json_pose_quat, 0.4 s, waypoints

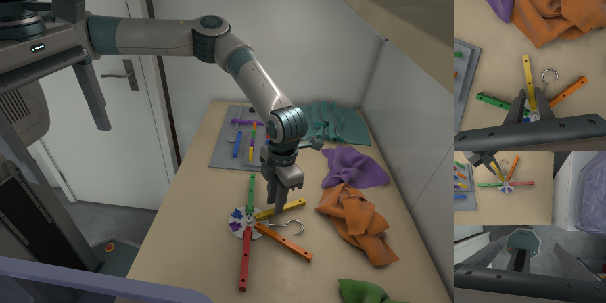R 412 -54 358, 0 0 -100, 0 -100 0, 128. L 718 195 40, 0 0 -100, 64 -77 0, 28. Base. Camera 753 -278 592, -27 74 -62, 95 32 -3
{"right": {"position": [0.412, -0.054, 0.358], "rotation": [0.000, 1.000, 0.000, -0.001], "gripper": 0.128}, "left": {"position": [0.718, 0.195, 0.040], "rotation": [0.000, -0.941, -0.338, 0.001], "gripper": 0.028}, "base": [0.000, 0.000, 0.000]}

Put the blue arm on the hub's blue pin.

{"right": {"rotation": [0.001, 1.000, 0.000, -0.001]}, "left": {"position": [0.674, 0.257, 0.106], "rotation": [0.002, -0.995, -0.102, -0.005], "gripper": 0.031}}
